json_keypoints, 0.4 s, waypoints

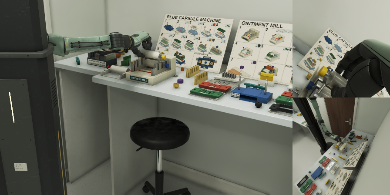R 467 -413 134, 56 -35 -75, 63 -40 66, 28, tips 20 33 148, 31 79 150, 8 79 149, -14 51 68. Base. Camera -1262 -509 533, 94 5 -35, 5 -100 -1
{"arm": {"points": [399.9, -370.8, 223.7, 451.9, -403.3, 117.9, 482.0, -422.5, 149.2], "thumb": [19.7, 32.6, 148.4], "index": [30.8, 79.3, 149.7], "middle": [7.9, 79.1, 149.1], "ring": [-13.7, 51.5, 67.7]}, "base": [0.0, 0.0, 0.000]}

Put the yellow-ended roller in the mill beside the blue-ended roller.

{"arm": {"points": [399.0, -371.6, 219.2, 455.3, -407.4, 118.1, 476.3, -420.7, 140.0], "thumb": [21.6, 57.9, 140.2], "index": [28.6, 65.9, 145.8], "middle": [7.4, 67.8, 144.5], "ring": [-13.7, 50.6, 68.1]}}
